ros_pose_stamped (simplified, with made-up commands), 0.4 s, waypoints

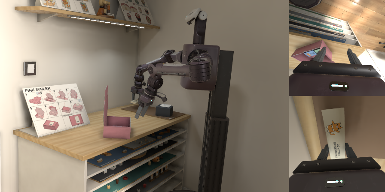R 413 -654 79, 8 -10 -99, -85 52 -12, 51. L 390 250 181, 34 -8 -94, 40 92 6, 70. Base. Camera 423 1802 569, -3 -98 -18, -100 2 7
right_pose: {position: {x: 0.4132, y: -0.6543, z: 0.0789}, orientation: {x: -0.487, y: 0.871, z: -0.066, w: 0.010}}
right_gripper: {position: 0.0515}
left_pose: {position: {x: 0.3903, y: 0.2496, z: 0.1808}, orientation: {x: 0.205, y: 0.963, z: -0.004, w: 0.176}}
left_gripper: {position: 0.0704}
base: {forward: 0.0000, left: 0.0000, turn_left: 0.000}

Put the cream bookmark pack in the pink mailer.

right_pose: {position: {x: 0.4140, y: -0.6549, z: 0.1086}, orientation: {x: -0.485, y: 0.868, z: -0.109, w: 0.018}}
right_gripper: {position: 0.0479}
left_pose: {position: {x: 0.3906, y: 0.2497, z: 0.1806}, orientation: {x: 0.205, y: 0.963, z: -0.005, w: 0.177}}
base: {forward: -0.0001, left: 0.0001, turn_left: 0.000}
